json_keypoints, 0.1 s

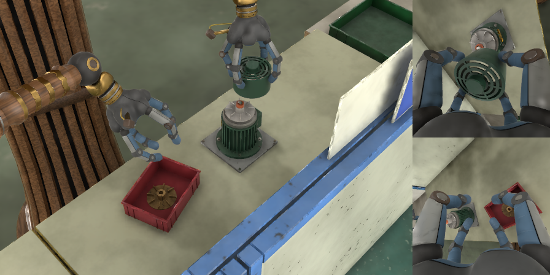R 462 234 260, 40 50 -77, -61 -48 -63, 70, tips 0 -45 179, 45 0 179, 0 45 179, -45 0 179. L 324 562 256, 33 -5 -94, -78 -58 -24, 108, tips 0 64 179, 62 0 178, 0 -64 178, -66 0 179. Camera 1394 -24 1356, -61 25 -75, 40 91 -3
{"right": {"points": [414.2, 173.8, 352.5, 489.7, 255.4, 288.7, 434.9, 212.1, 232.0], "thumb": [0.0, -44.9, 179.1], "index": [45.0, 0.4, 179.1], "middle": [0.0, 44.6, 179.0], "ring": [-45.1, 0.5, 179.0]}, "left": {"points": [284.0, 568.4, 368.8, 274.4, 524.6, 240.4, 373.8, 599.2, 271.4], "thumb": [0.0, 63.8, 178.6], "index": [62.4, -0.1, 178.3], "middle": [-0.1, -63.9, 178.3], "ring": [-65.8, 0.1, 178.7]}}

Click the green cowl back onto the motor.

{"right": {"points": [414.2, 173.5, 352.3, 489.7, 255.2, 288.7, 434.9, 211.9, 231.8], "thumb": [0.0, -44.1, 178.9], "index": [44.9, 0.4, 179.2], "middle": [0.2, 43.8, 179.0], "ring": [-45.2, 0.5, 179.0]}, "left": {"points": [302.5, 531.3, 362.7, 298.7, 491.1, 236.3, 386.8, 556.8, 263.4], "thumb": [0.0, 35.3, 171.0], "index": [23.2, -0.2, 165.7], "middle": [0.0, -22.6, 165.8], "ring": [-24.2, 0.1, 166.1]}}
